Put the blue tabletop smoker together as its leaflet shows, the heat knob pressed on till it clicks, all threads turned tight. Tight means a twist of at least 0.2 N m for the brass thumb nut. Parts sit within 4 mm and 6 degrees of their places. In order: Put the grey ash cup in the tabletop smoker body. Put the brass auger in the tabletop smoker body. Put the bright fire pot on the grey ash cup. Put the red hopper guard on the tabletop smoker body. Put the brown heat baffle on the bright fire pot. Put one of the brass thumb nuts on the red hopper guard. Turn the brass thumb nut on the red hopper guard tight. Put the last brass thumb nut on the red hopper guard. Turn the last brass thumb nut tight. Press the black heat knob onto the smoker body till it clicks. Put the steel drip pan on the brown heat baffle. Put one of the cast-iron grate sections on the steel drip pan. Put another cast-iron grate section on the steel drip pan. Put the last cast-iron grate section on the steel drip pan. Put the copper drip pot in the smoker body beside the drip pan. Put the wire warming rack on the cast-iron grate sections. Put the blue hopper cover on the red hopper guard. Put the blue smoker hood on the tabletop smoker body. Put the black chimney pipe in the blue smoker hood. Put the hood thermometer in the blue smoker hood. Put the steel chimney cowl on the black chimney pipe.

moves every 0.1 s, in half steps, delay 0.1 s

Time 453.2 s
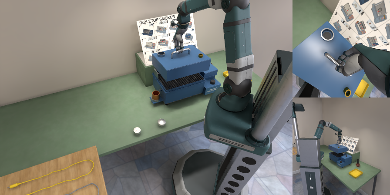C543 R546653514523580444470560574007t515537623i524559625m507560625e581562448

R500506500
hold
hold
hold
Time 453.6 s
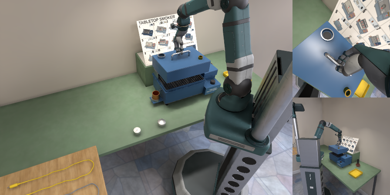C543 R546655514523580444470560574007t515537623i524559625m507560625e581562449

R497502505500502500500t504523490
R496512507
R496518507
R499518504
R501514502
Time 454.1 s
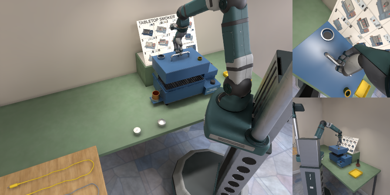C543 R545659515522580444470560574007t516537623i524559625m507560625e580563451

R500510500
hold
R498498501
hold
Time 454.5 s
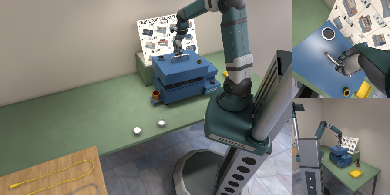C543 R545662516522580444470560574007t516537623i524559625m507560625e579564452

hold
R499494498500498500500
R499494496500496500500
R498494494500496500500
R498494494500494500500
